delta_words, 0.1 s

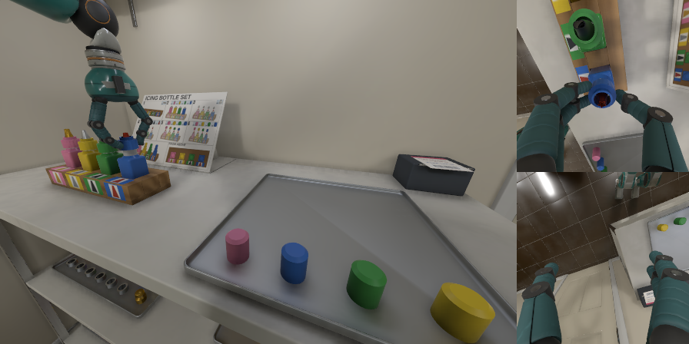R 429 -162 -66, 1 100 0, -78 0 63, 126, tips 0 -75 146, 12 74 147, -12 74 147. L -310 70 411, 1 100 0, 59 -1 81, 30, tips 0 24 145, 12 -23 146, -12 -22 146. Base. Head 39 20. Camera 205, 0 34 94, 100 0 0

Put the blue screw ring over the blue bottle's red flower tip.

Ri500500500m500500500 L down 4 tipaway 0 close 15t500485495i500513496m500513496 B500500500
